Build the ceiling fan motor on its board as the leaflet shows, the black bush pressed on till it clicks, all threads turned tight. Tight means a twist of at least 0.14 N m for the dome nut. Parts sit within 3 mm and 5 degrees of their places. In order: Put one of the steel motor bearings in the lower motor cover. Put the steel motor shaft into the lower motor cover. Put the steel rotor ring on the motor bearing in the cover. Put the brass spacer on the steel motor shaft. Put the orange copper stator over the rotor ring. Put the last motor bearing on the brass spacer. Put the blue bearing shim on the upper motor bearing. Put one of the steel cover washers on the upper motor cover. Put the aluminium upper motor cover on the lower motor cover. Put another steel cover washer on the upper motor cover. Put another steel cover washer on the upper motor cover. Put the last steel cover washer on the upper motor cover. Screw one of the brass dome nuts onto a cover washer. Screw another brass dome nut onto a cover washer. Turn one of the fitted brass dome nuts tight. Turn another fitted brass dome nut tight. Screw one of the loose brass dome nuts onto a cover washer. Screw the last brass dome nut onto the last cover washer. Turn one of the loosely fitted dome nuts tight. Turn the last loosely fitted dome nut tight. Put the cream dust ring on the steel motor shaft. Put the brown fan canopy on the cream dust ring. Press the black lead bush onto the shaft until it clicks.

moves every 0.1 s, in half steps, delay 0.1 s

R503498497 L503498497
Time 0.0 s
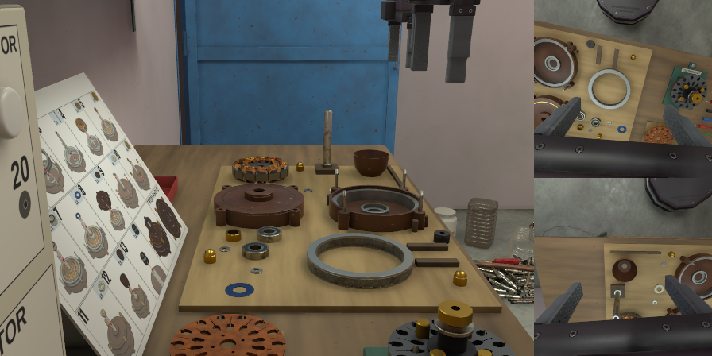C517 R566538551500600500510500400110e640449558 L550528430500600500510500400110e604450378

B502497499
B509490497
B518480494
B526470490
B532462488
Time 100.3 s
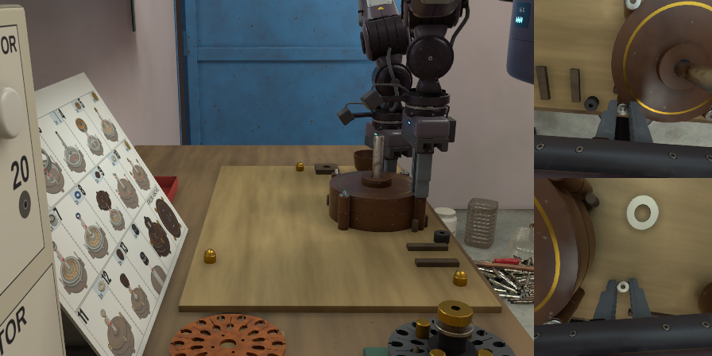C517 R555596518500600500475500597016e554488581 L560581472501600500501500600015e549479407

L502500500500500500509
hold
hold
R502498500 L502496498
R502480500 L502478496
R498456496500502500500 L504462488500502500506
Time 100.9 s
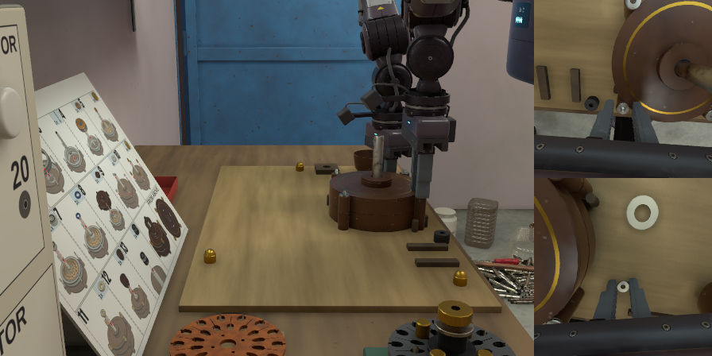C517 R555595518500600500475500597016e554488581 L560580472501600500501500600024e549479407

R488432490500508500500e506458502 L506476454500512500500
R474418480500514500500e504450492 L508500420500520500500
R456424466500520500500 L507516402500522500500
R440442458502522500500 L507522396500522500500
R430470456502520500500 L507524398500524502500e570512408
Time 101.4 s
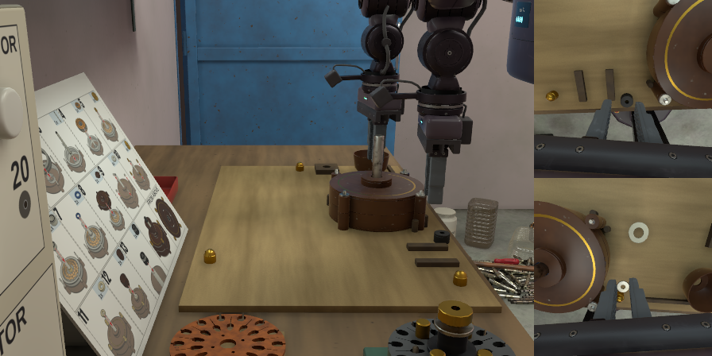C517 R545576511500600500489500599016e555477578 L561579451501600500518500598030e561478385

R430494456500518500500 L507524402500524502500e582524408
R446504466498514500500 L510522406500522500500e594540412
R464504478498510502500 L512520414500520500500
R486502490500504502500 L508512436498516500500
R498500500 L504506460498512500500
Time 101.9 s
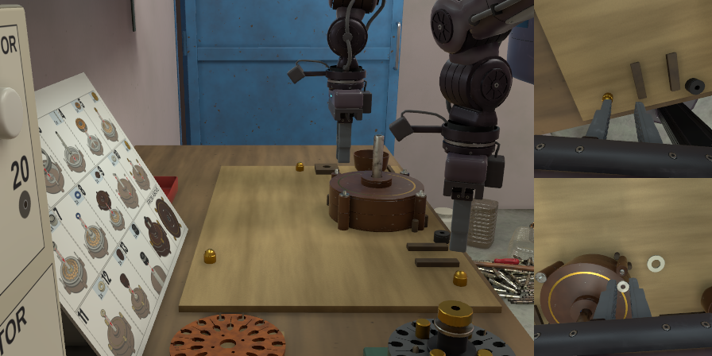C517 R532575503500600500501500600016e550478569 L563585427500600501537499593030e586485364

L502504482
hold
hold
hold
L504498500
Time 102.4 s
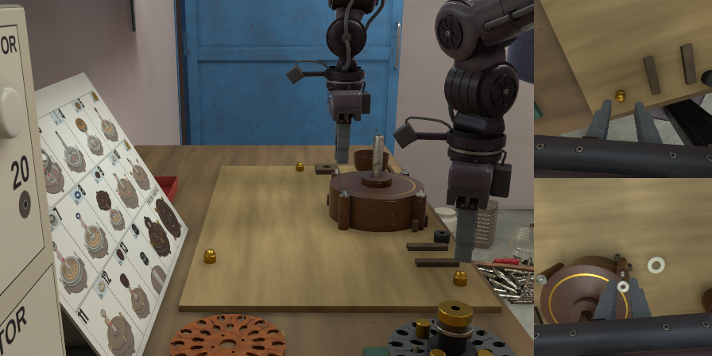C517 R531576503500600500500500600016e550478568 L563586424500600500539500592030e588486362

hold
R504498504
hold
hold
hold
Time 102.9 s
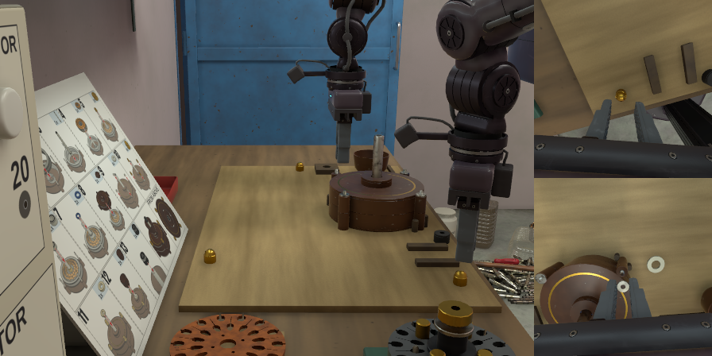C517 R532576503500600500500500600016e550478569 L563586424500600500539500592030e589486362

R496506502 L498512500e496510500
R488512502 L496524498500500502500e496520500
R490514500 L498530498e492524502
R494512500 L500532500e488518504
R500512502 L500528502e490518502
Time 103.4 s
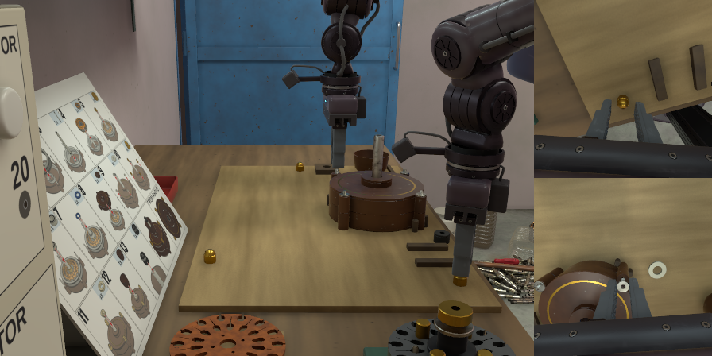C517 R530578503500600500500500600016e550479568 L562591424500600500539500592030e588490362

R502510504 L502520502500500500479e494512504
R502510504 L502510500e498506502
R502510502 Le498504498
hold
L504498502
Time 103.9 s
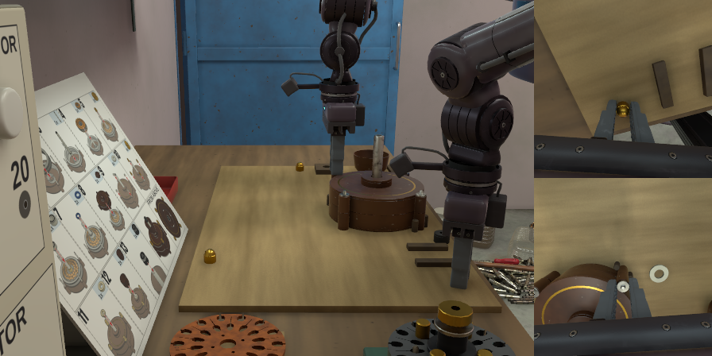C517 R529581503500600500500500600016e549481567 L562595423500600500539500592017e587493363

hold
hold
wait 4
L500498504
hold
hold
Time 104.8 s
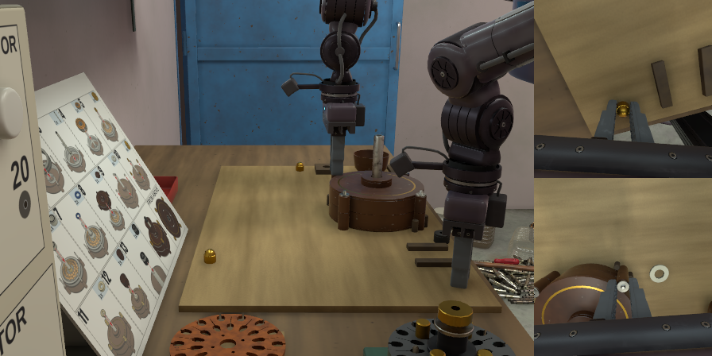C517 R529581503500600500500500600016e549481567 L562595424500600500539500592017e587493363

hold
R502500502500500500510
R502500502500500500508
hold
hold
R502488502 L502486502
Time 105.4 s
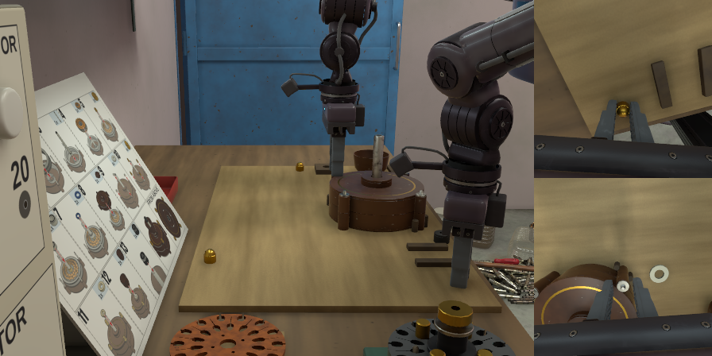C517 R529581503500600500500500600026e549481567 L562595424500600500539500592017e587493363

R502468504 L500466504
R498466524500496500506 L490456522500494500500
R488486560500488500500 L472460552500488500500
R480504586500482500500 L456466576498484500500
R477514596498482500500 L448470586498482500500
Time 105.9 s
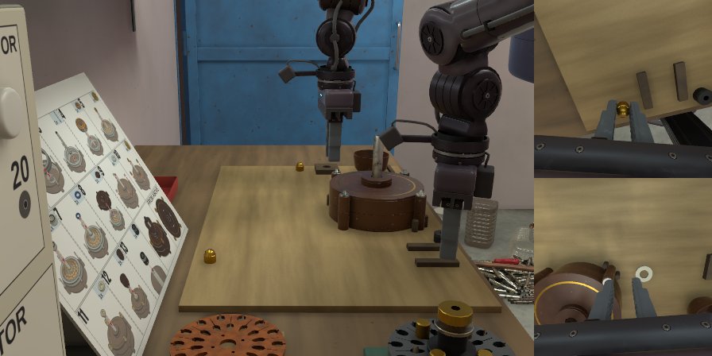C517 R527577514500600500492500600029e554478576 L556586433500600500532500595017e576489369

R479518596500482500500e530498552 L448474586500482500500e416480574
R481518592500480500500e530498546 L452476584500480500500e426482576
R481516590500480500500e530502544 L452474582502480502500e436474580
R483518592500480500500e530506540 L452474584502480502500e442468586
R480516590500482502500e528508536 L450476582500482500500e452464588
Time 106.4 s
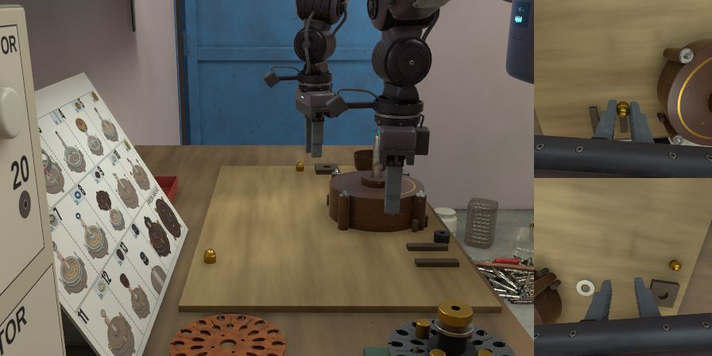C517 R521582538500600500476500597030e561478588 L543580455500600500515500599017e559484386

R480516586500484502500e526522534 L454478578500484500500e462468584
R484514570500486500500e518522526 L462480562500486502500e474482566
R492508548502490500500e510512512 L474486544502488502500e484494544
R496502526502494500500 L486492522
L496494504
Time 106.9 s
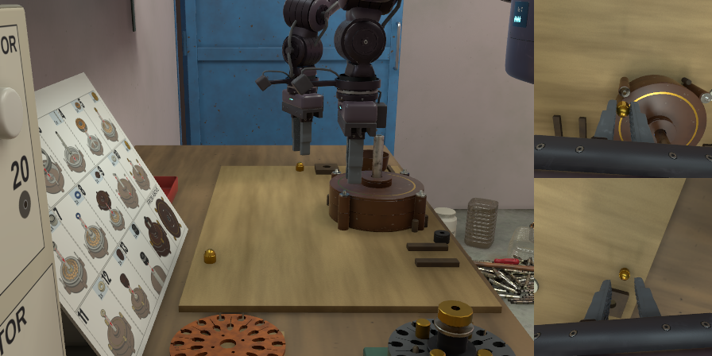C517 R516586558500600500463500593030e569482597 L532575473500600500501500600017e550477407

R502498498 L502498498500500500500
hold
hold
hold
R502498498
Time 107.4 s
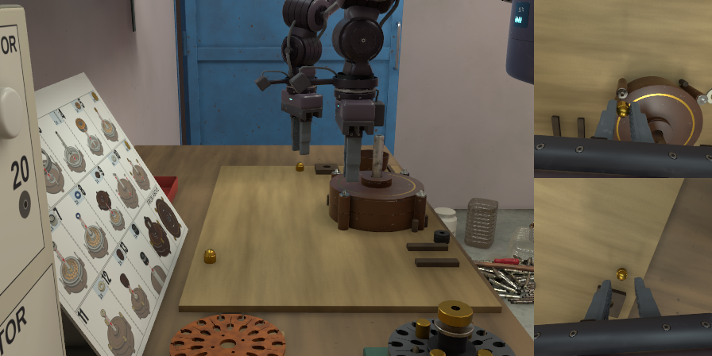C517 R516586558500600500463500593030e569482597 L532575473500600500501500600017e550477407

R502498496 L502498494
hold
R502498496
L504500498
hold
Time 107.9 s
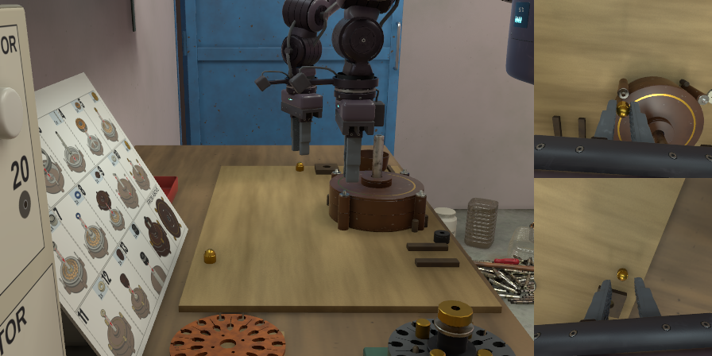C517 R516586557500600500463500593030e568482597 L532575472500600500501500600017e550477407

R502500498 L502500498
R502510498 L494504498
R502522496 L488510498
R500530496 L488514498
R500532496 L494514498
R502526498e492526496 L498512498
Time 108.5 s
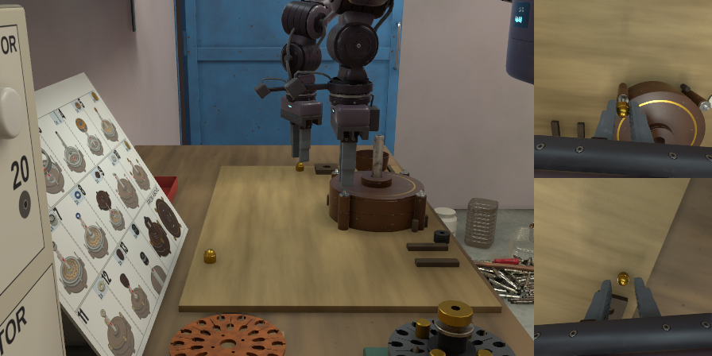C517 R515592557500600500463500593030e566485596 L529577472500600500501500600017e549479408

R504520500e496526500 L502510498
R504510500 L504506498
hold
hold
R502498498500500502479
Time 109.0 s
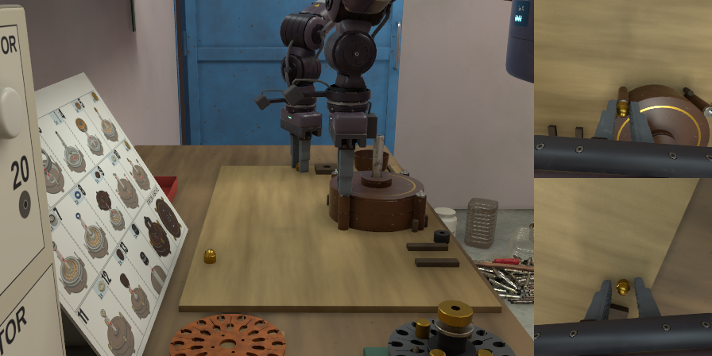C517 R516595557500600500463500593030e566488596 L529579472500600500501500600017e549479408

hold
hold
hold
hold
hold
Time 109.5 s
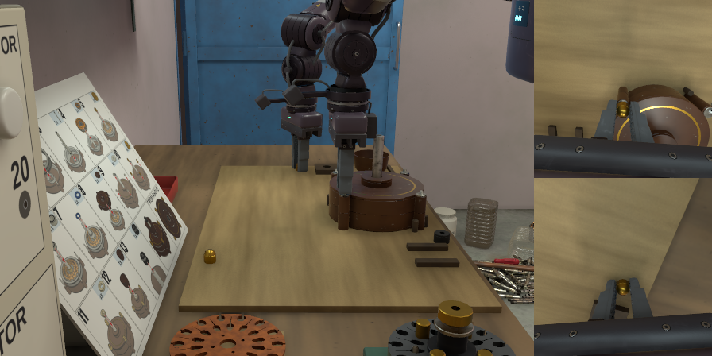C517 R516595557500600500463500593017e567488596 L529579472500600500501500600017e549479408

hold
hold
R504474496
R510454490
R532456466500506500500
R556468440500514498500
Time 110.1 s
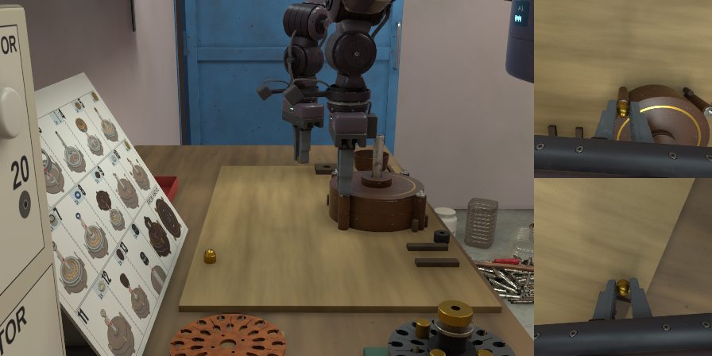C517 R517589555499600500463500593017e568486598 L529579472500600500501500600017e549479408

R566474426500516498500
R568476422500516500500
R570478422500516500500
R572480422500516498500e472492468
R572480422500516498500
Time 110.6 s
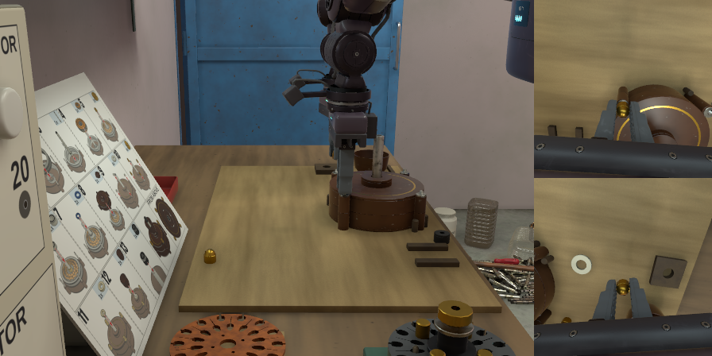C517 R537582533500600500479500598017e565484594 L529579472500600500501500600017e549480408

R570480420500516500500
R570480422500516500500
R570480424500516500500e460474436
R568480426500516500500e460468426
R562482432500514498500e466484430
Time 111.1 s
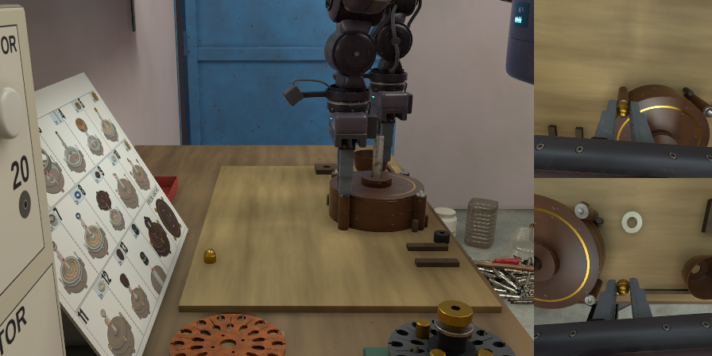C517 R556577511499600500495500600017e554479578 L529579472500600500501500600017e549480408

R548486446500510498500
R532490466500508500500e484490460
R516494484e494488480
hold
R502500500
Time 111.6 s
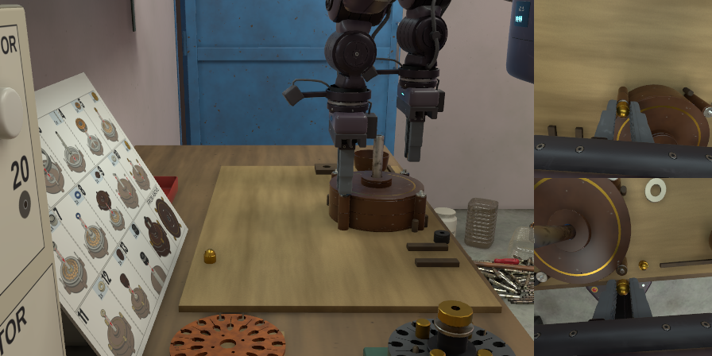C517 R563575503500600500501500600017e550477569 L529579472500600500501500600017e549480408

hold
hold
R494504500
R486512500
R488514498
R494514498
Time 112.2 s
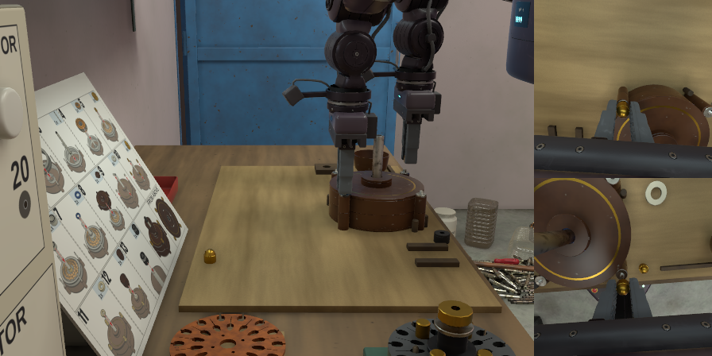C517 R561576503500600500500500600017e550478569 L529579472500600500501500600017e549480408

R500512498
R502510500
R502506500
hold
hold
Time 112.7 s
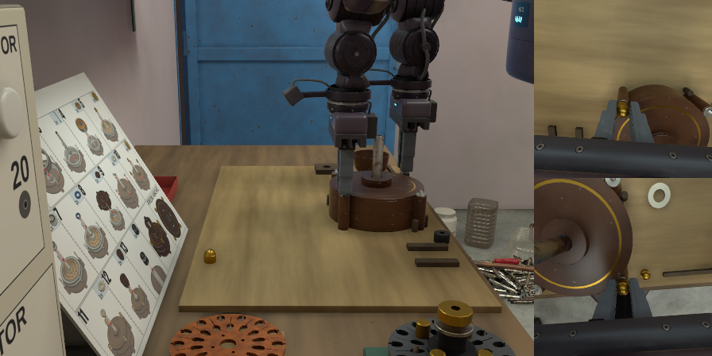C517 R560579503500600500500500600017e550480568 L529579472500600500501500600017e549480408

R502500500500522500500 L502500500500522500500
R502500500500548500500 L502500500500546500500
R502500500500572500500 L502500500500572500500
R502500500500590500500e500512502 L502500498500592500500
R502500498500600500500e500488494 L502500498500600500500
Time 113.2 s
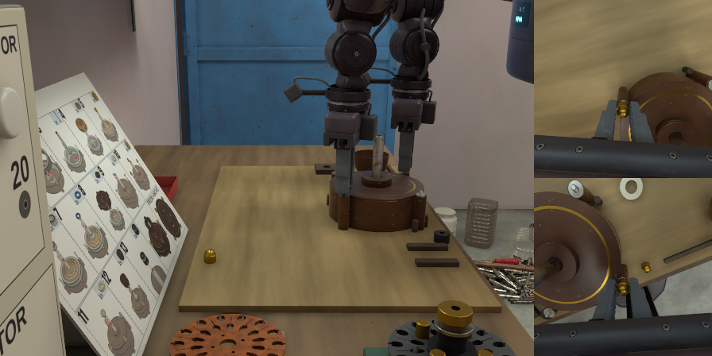C517 R560580503500600500550500586017e550482569 L529579472500600500551500586017e549477409

R502500498500602500500 L502500498500600500500
R502500500500602500500e500508504 L502500498500600500500e502472518
R502500500500602500500e500506502 L502500498500602500500
R502500500500600500500e500492496 L502500498500600500500
R502500500500600500500 L500500498500600500500
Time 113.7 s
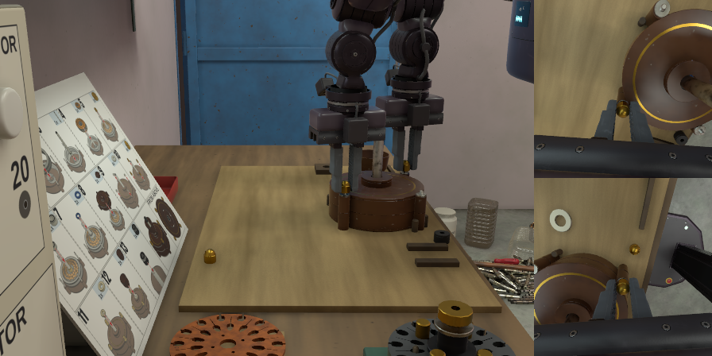C517 R560580503500600500600500506017e550481569 L529579473500600501600500506017e550469413

R502500500500602500500e500510506 L500500498500602500500
R502500500500602500500 L500500498498602502500
R502500500500600500500e500494498 L500500498498600502500e502496508
R502500500500598500510e502488494 L500500498500596500510
R502500500500580500507 L500500498500580500507
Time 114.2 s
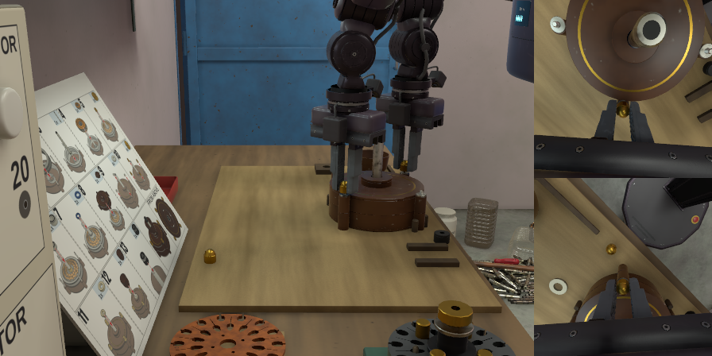C517 R560580503500600500562500421017e550481569 L529580472500600501562500422017e551465416

R502500500500554500500 L498500498500554500500
R502500500500508500500 L498500498500508500500
R500500498500464500500 L500500498500464502500
R502498498500430500500e500484494 L502498500500430502500
R504498498500408500500 L504498500500408500500
